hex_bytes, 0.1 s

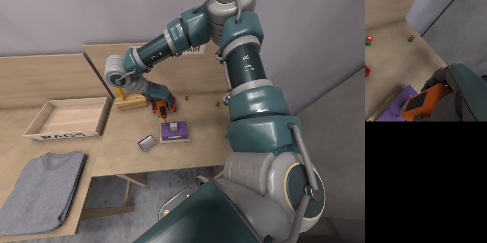R -93 412 366, 0 100 -2, 95 0 32, 36, tips 14 19 124, 20 70 125, 4 70 125, -13 70 122, -28 66 109. Base. Head -35 56. Camera 656, 0 83 56, 100 0 0

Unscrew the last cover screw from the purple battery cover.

800800800800800800C8D800800800800800800800800800800800800800800800800800800800800
